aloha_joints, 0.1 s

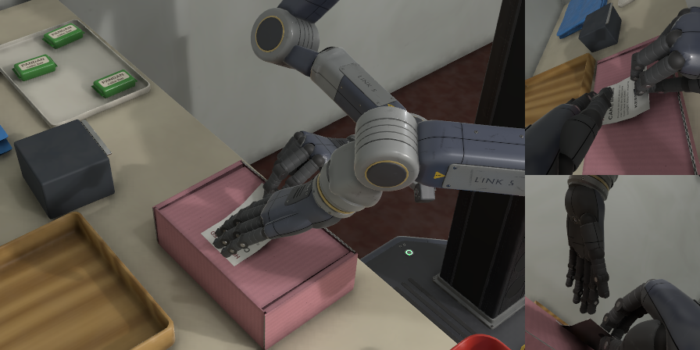R joints 14 36 -104 89 -63 -96 94, 493 11 105, 87 -15 -46, 47 0 88, 0, tips 15 42 124, 24 53 125, 6 53 125, -10 43 56, -22 42 51. L joints 40 77 -85 84 87 -63 -20, 533 111 109, -5 9 -100, -49 86 10, 29, tips 55 -104 74, 27 -143 97, 4 -153 102, -18 -145 97, -40 -123 85. Torso joints 552. Base. Camera 979 612 846, -45 -59 -67, -79 61 0
[0.706, 1.352, -1.488, 1.464, 1.520, -1.107, -0.347, 0.30, 0.055, -0.104, 0.074, 0.027, -0.143, 0.097, 0.004, -0.153, 0.102, -0.018, -0.145, 0.097, -0.040, -0.123, 0.085, 0.238, 0.626, -1.809, 1.552, -1.108, -1.667, 1.641, 0.00, 0.015, 0.042, 0.124, 0.024, 0.053, 0.125, 0.006, 0.053, 0.125, -0.010, 0.043, 0.056, -0.022, 0.042, 0.051, 0.552, 0.000, 0.000, 0.000]

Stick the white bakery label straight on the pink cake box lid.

[0.700, 1.342, -1.485, 1.445, 1.536, -1.113, -0.401, 0.31, 0.056, -0.104, 0.075, 0.027, -0.144, 0.097, 0.004, -0.153, 0.102, -0.017, -0.145, 0.098, -0.040, -0.123, 0.085, 0.238, 0.627, -1.809, 1.552, -1.108, -1.667, 1.642, 0.00, 0.018, 0.055, 0.119, 0.022, 0.046, 0.122, 0.005, 0.046, 0.121, -0.011, 0.042, 0.056, -0.021, 0.041, 0.051, 0.552, 0.000, 0.000, 0.000]
